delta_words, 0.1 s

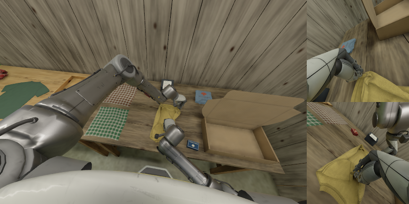R 87 674 284, 0 100 0, 2 0 100, 0, tips 19 52 130, 26 62 136, 5 58 134, -12 54 132. L 210 680 482, 0 100 0, -94 0 -34, 0, tips 18 -48 133, 26 -57 137, 6 -48 132, -12 -55 132. Base. Head 9 52. Camera 734, 0 79 62, 100 0 0

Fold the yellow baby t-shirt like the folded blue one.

R right 2 up 8 tipaway 0t503527484i495476489m500491495r500500500 L left 2 up 5 away 1 tipaway 0t500500500i500503499m501493503r500500500 B500500500
